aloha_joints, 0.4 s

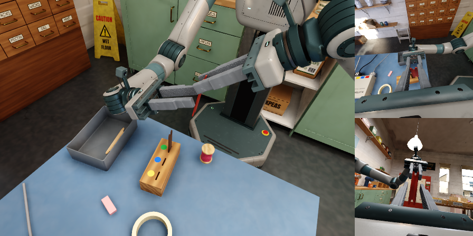R joints 45 2 -11 54 -56 89 -82, 696 19 259, -16 89 42, 98 17 0, 41. L joints 68 28 -43 91 91 -80 154, 693 38 304, 14 -75 -65, -98 -18 0, 24. Torso joints 654. Camera 1049 198 587, -59 -37 -72, -56 82 5
[1.181, 0.490, -0.745, 1.595, 1.591, -1.401, 2.680, 0.19, 0.788, 0.037, -0.184, 0.935, -0.977, 1.558, -1.430, 0.32, 0.654]

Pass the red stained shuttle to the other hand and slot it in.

[1.182, 0.490, -0.745, 1.594, 1.592, -1.401, 2.681, 0.00, 0.794, 0.051, -0.177, 0.921, -0.968, 1.577, -1.434, 0.36, 0.654]
